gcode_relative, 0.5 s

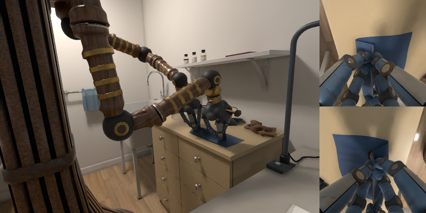R 614 -271 202, 31 8 -95, -69 71 -16, 0, tips 0 -6 182, 14 3 183, 2 12 181, -12 1 185. L 616 -98 202, 30 -8 -95, 71 68 17, 4, tips 0 9 183, 13 -3 182, 3 -14 180, -9 -1 183. Base. Camera 0 -781 494, 48 86 -18, 86 -50 -7

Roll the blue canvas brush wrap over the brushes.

T1 G91 G1 X4.7 Y-0.2 Z-0.1 A0.1 B2.0 C-0.4 S0.0
T2 G91 G1 X5.2 Y-0.1 Z-1.2 A-0.2 B2.0 C-0.1 S0.0
